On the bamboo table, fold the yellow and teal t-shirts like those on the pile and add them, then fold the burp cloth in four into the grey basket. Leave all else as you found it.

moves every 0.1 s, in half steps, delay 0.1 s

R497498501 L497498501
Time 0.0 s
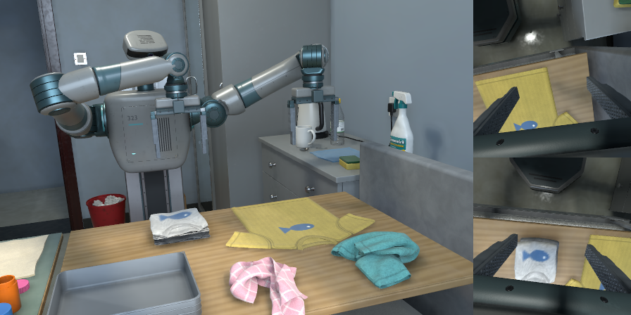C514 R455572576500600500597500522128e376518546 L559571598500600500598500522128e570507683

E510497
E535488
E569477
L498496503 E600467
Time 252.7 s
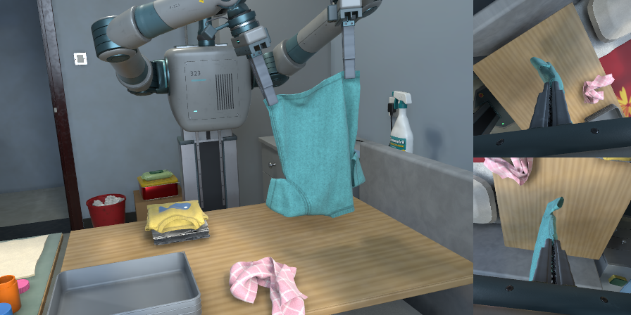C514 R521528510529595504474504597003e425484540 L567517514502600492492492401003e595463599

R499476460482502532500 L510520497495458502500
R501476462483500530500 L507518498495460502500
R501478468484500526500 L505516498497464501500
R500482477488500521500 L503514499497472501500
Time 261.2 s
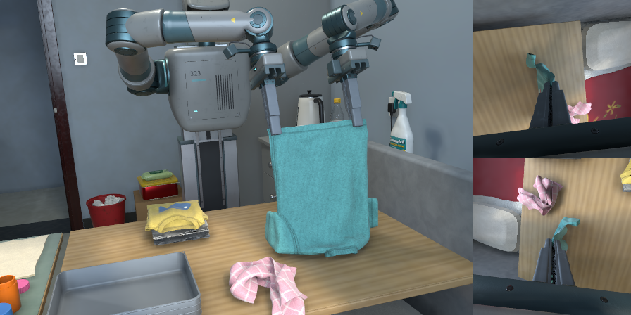C514 R521548506510594468475534591003e431481542 L572547520509594468525466409003e611470612

R480552567506500502500 L480552567506500502500
R480554563e487518493 L481554565
R481556561504500501500e489516494 L480556563
R481558561504500501500 L481558561504500501500
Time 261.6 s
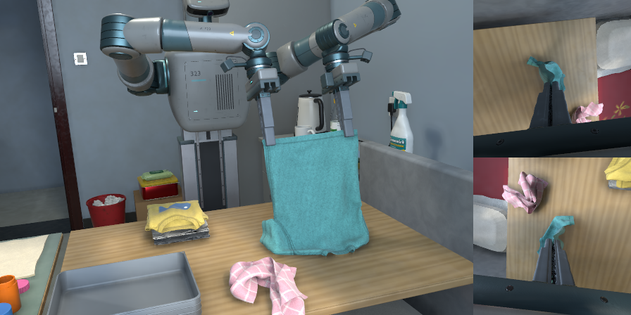C514 R518556516509595470475531591003e428484541 L569556530508595470525469408003e615472616

R481560561504500501500 L481558559504500501500
R481558559504500501500 L481558559506500502500
R481558559504500501500 L481558559
R483560560506500502500 L481558559506500502500e517542500
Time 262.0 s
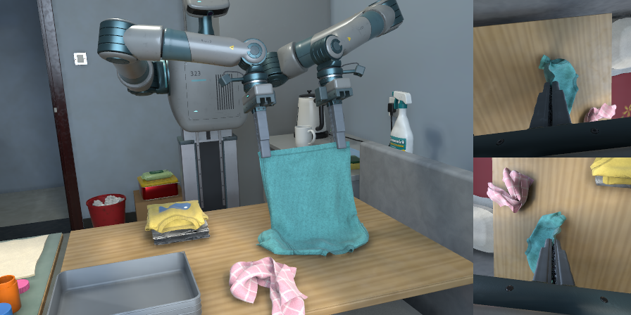C514 R516566525508595471474530592003e426487540 L567566539508596472525471408003e617475617

R482558562 L482558562e519550500
R482558562506500500500 L482558562506500502500e517548500
R482558562506500500500 L482558562506500500500
R481560559506500500500 L481558561
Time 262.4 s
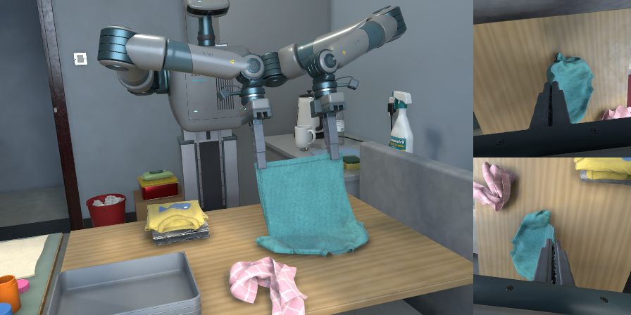C514 R513575535508596474474527593003e426491539 L564575549507596474526473407003e620482618

R479560558506500502500 L481558561506500500500
R481560561506500502500 L481558559506500502500
R483558560506500502500 L481558559506500502500
R482560562506500502500e512536496 L481560559506500502500
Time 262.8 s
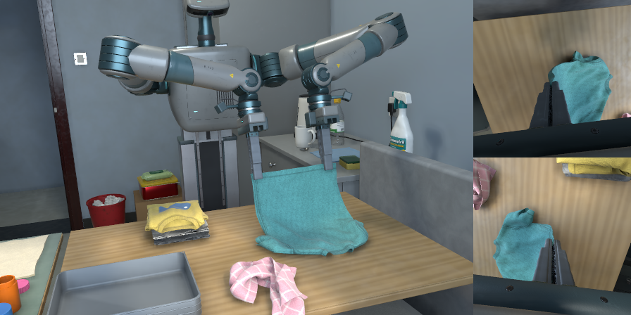C514 R511584543507597477474524593003e427497538 L562584557507597477526476406003e622487618

R481558559506500502500 L481558561506500502500e515560499
R481560561508500503500 L481558561508500503500
R482558562508500501500 L482558562508500503500
R482560562510500501500 L482560562508500503500
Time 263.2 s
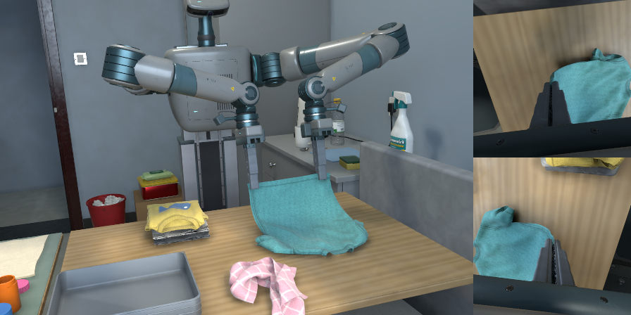C514 R508595553505598480474521594003e428502537 L559595567505598481526480406003e624495617

R482560562510500501500 L482560562510500501500
R481558561509500503500 L482558564510500501500
R480558563509500503500 L482556564510500501500
R481554565509500503500 L481554565509500503500e506560502
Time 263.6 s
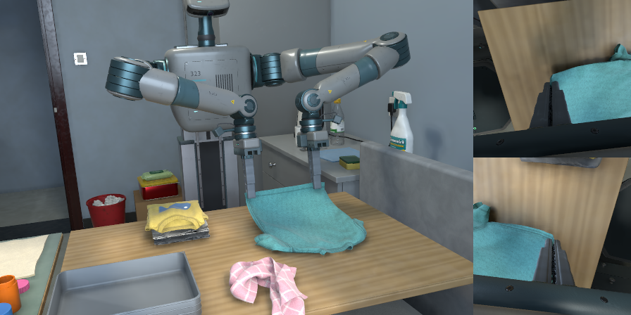C514 R505605563504599485474515595003e430510537 L556604577504599485526485405003e625502617

R481550565510500501500 L479550565509500503500e507566505
R483540560510500501500 L481542559509500503500
R483530547 L485530550
R489518532 L489518532
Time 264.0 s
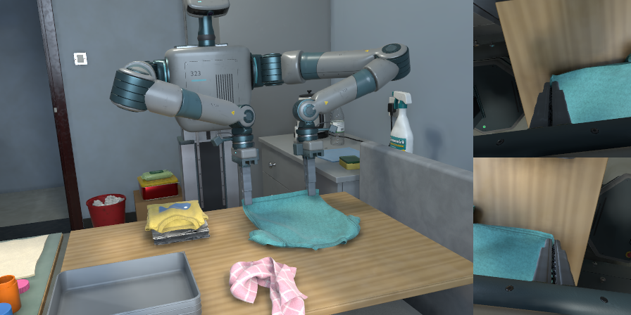C514 R503612571503599490474511596003e432517537 L554612586503599490527489404003e626511617

hold
R495502507502500501500 L495502507502500501500
hold
hold
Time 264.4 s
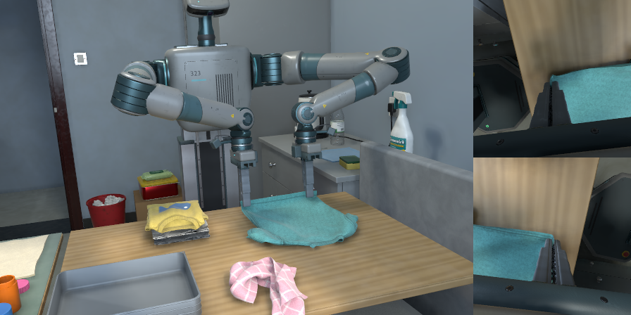C514 R502614575503600491474509596003e433520537 L553614589502600491526491404003e626514617

hold
hold
hold
R497502508506500502515 L497500508506498500516
R495502513513498505518 L495500513514498503518
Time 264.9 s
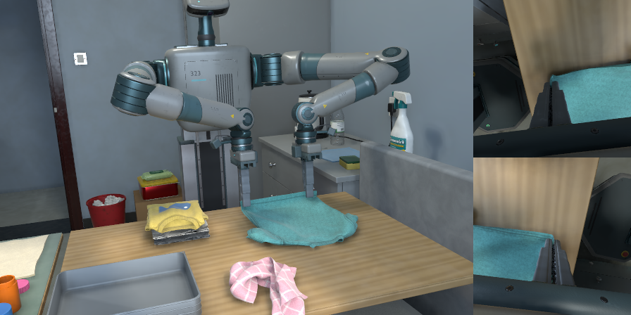C514 R502614575503600492474508596003e432520537 L553614589502600492526491404005e626514617

R493498525523498508500 L493496525523498506500
R492484535529500508500e488500498 L490484535529500508503
R493456532523500506500e489476496 L492456529523500506500
R494428517514500503504 L494428517e503450510
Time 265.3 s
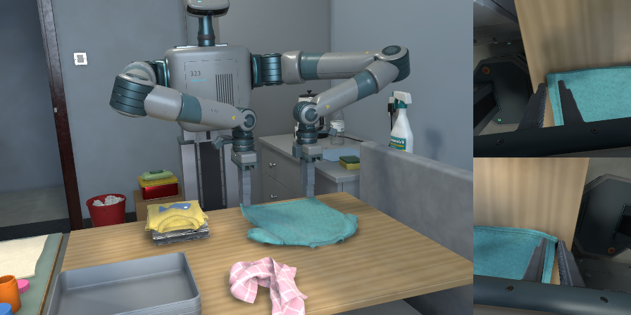C514 R501614579499600504473496596021e432521537 L552613593499600504527504404024e626513617

R492410497504500501500 L503410499504504501500e503436516
R488406481498500499500 L509406486498508499503e507432522
R478416460496500499500 L521416469496510499500
R469428443494500498503 L532428456494510498500
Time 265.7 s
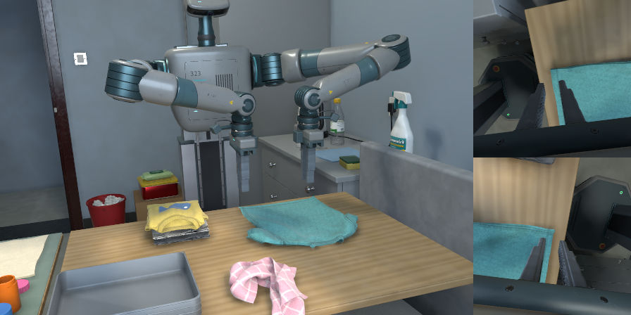C514 R500602579498600507473493596025e429512537 L552602593498600507526507404027e626504619

R464438428494500498500 L543438445494510498500
R460446422492500497500 L547446440494510498503
R459450418 L548450436494512498500
R460452416492500499500 L549452434492512497500
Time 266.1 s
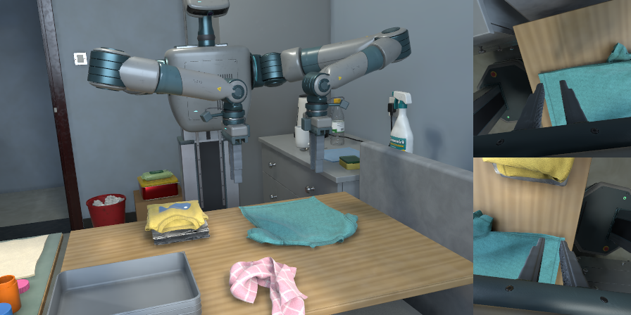C514 R495591567499600503473497596028e419504536 L559590584499600504519504402030e628498625

R462454415 L546454431494514498500
R465454413494500500503 L544454429494514498500
R469454413 L541452427496518499500e492478493
R472454412 L539454427496520499500e489478488
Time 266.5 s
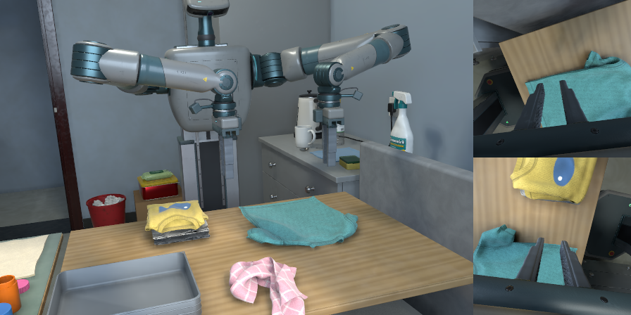C514 R489583553500600500473500596031e409499537 L567583573500600501512501401030e629495627

R474454410 L537454424498522499500e486478480
R475456408 L538456422498524499500
R480460408 L537458420498524499500
R479462410 L534462421498524499500
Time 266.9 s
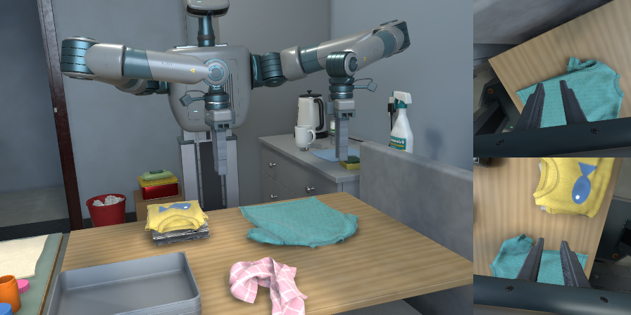C514 R486577540500600500473500596031e402496538 L573577562500600500501500400030e627492625

R484468420 L528468432499520497500
R486474438 L521476446501516498500
R492484461 L512484466
hold
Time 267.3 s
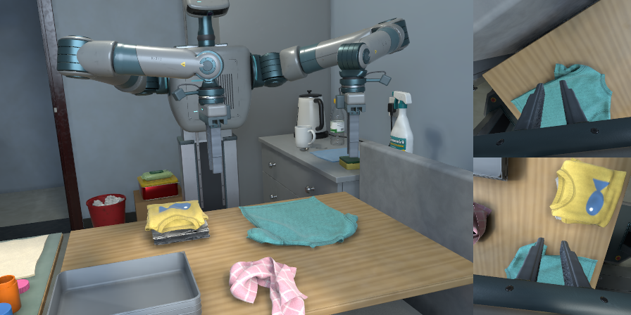C514 R483572526500600500473500596031e400495539 L578572550500600500489500401030e625491621

L501494496
hold
R497498501
hold
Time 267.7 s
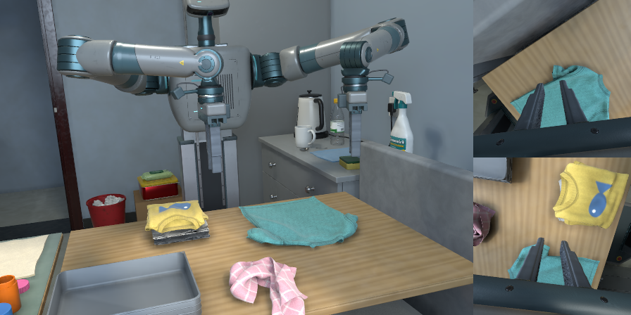C514 R483571524500600500473500596031e400495539 L579571549500600500488500401030e624491620

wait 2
R509500512500506500500e513496498 L497506501500502500500
R521504524500514500497e524494498 L498516499500504500500
R540508542500526500500 L499530497500508500500
R555512554500536500500 L499540496498512499500e495514485
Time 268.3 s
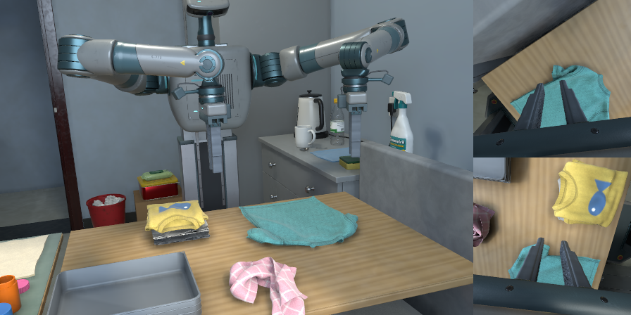C514 R484572525500600500475500597028e401494539 L579572548500600500487500401030e624491619

R565514561501542498500 L498544493498514499500
R568518565501544498500 L496546492498514499497
R570520567501544498500 L496544494500514500500
R570522567500544500500 L496544494500514500500
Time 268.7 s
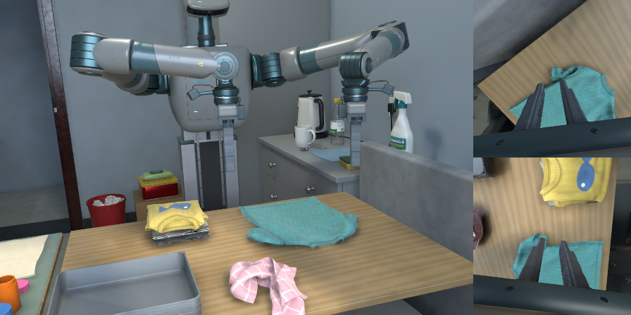C514 R493573533500600500493500600028e410494538 L579578547500600500481500402030e624493618

R570522567500544500500e580502501 L498542495500514500500
R570524565501544498500e582502503 L497542497499514502500
R570524565501544498500 L497538497499514502500
R570524565501544498497 L496538499500512500500
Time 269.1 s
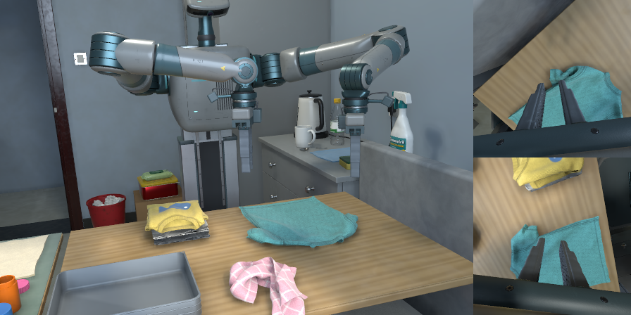C514 R505578544500600500520501598028e422494538 L579586546500600500473500404027e623497616

R570526567501544498500 L494534498498510499500
R570526567501544498500 L494534500
R571528570500544500500 L493530502
R572530572500544500500 L495528502
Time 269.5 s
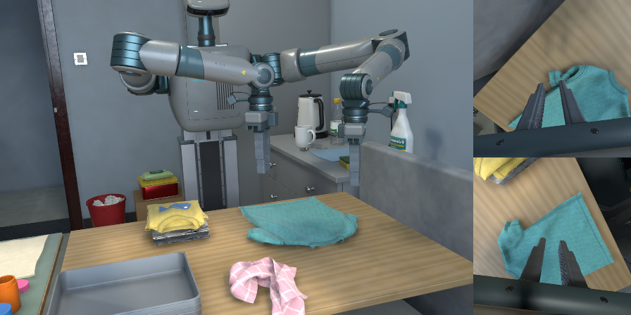C514 R517582555500600500544500590025e435495539 L578593546500600500467500406027e623500614

R572532572500544500500 L495526502
R572534572501546498500e589520525 L494526500
R571534570501546498500e589518529 L494524500
R572536568501544498500 L494524500
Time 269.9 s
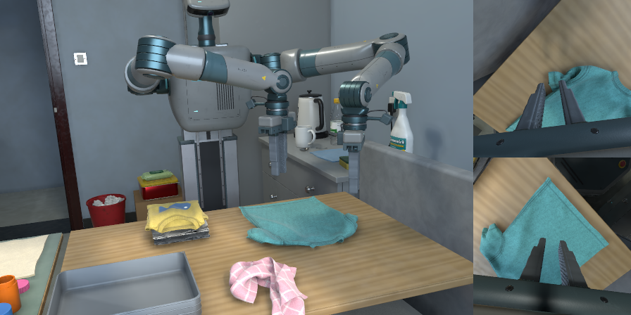C514 R527587564499600500562500579025e450498543 L578597546500600500467500406027e623503613

R572540566501544498500 L496526501
R572546561499544497500 L496528501
R569550556498544499500 L496530501e492510487
R569556550498544499500 L497532501e492512487
